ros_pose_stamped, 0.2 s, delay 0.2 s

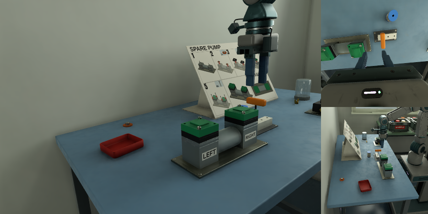R 419 9 165, -1 0 -100, -1 -100 0, 44. Base. Camera 44 563 275, 82 -51 -26, -55 -83 -6
pose: {position: {x: 0.4186, y: 0.0094, z: 0.1651}, orientation: {x: -1.000, y: 0.003, z: 0.003, w: 0.000}}
gripper: {position: 0.0436}
base: {forward: 0.0000, left: 0.0000, turn_left: 0.000}

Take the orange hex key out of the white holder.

pose: {position: {x: 0.4346, y: -0.0241, z: 0.1483}, orientation: {x: -1.000, y: 0.003, z: 0.001, w: -0.002}}
